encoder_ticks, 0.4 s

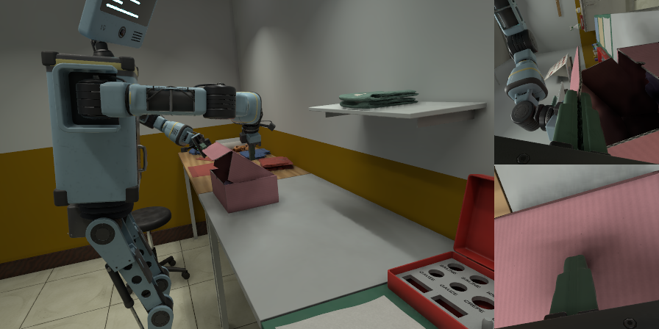R joints 91 14 -95 75 91 -66 62, 510 13 186, 4 29 -96, -2 -96 -29, 0. L joints 50 67 -78 104 -5 52 -56, 344 180 220, 3 -100 0, 38 1 -92, 2. Torso joints 515. Base. Camera 148 -1209 466, 26 94 -24, 95 -29 -10
3083,2204,964,2904,3089,1300,2750,0,2622,2811,1166,3234,1992,2640,1415,2,515,0,0,2048

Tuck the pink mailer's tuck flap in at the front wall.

3082,2204,964,2904,3089,1300,2750,2,2579,2779,1213,3190,1960,2660,1227,0,515,0,0,2048
